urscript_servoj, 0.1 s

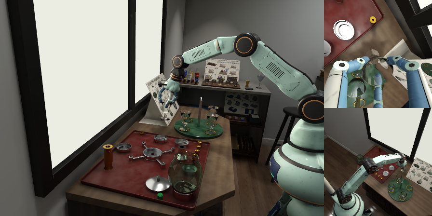R joints 18 43 67 6 49 48, 664 -200 175, 28 -3 -96, 34 -93 13, 47, tips 0 -32 146, 26 15 146, -28 16 146. Torso joints 315. Base. Camera 352 1048 562, 25 -92 -31, -96 -27 4
servoj([0.3147, 0.7568, 1.1673, 0.1069, 0.8614, 0.8304])
rq_move(170)
set_thumb([0.000, -0.032, 0.146])
set_index([0.026, 0.015, 0.146])
set_middle([-0.028, 0.016, 0.146])
set_torso([0.315])
set_base([0.000, 0.000, 0.0000])

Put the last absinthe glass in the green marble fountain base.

servoj([0.3924, 0.7287, 1.2215, 0.1211, 0.8423, 0.7773])
rq_move(197)
set_thumb([0.000, -0.019, 0.143])
set_index([0.011, 0.008, 0.141])
set_middle([-0.012, 0.007, 0.139])
